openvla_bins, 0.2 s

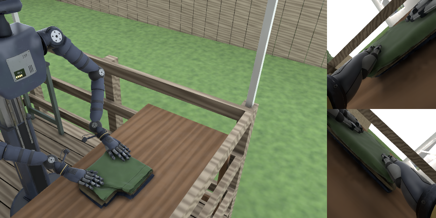R -385 391 1539, 37 81 47, 90 -17 -41, 29, tips 55 104 74, 27 143 97, 4 153 102, -17 145 98, -40 123 85. L -265 283 1689, 29 90 34, -70 -4 71, 30, tips 55 -104 74, 27 -143 96, 4 -155 100, -18 -145 97, -40 -123 85. Base. Camera 1224, 2 -81 -59

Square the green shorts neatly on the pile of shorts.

128 129 129 128 128 128 77 128 128 128 128 128 128 128 128 128 128 128 128 128 128 128 128 129 129 128 128 128 79 128 128 128 128 128 128 128 128 128 128 128 128 128 128 128 128 128 128
